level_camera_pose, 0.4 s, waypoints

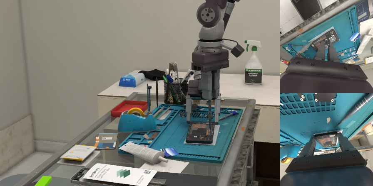R 177 461 1357, -12 80 -59, 98 0 -19, 74. L 184 350 1250, 0 100 1, -83 1 -56, 14. Base. Camera 486, -1 26 96, 100 3 0
R544615589488580441598500481074 L546588562500600501417501444014 B500500500

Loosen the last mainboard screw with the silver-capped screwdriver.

R544615589488580441598500481068 L546588562500600500495500400000
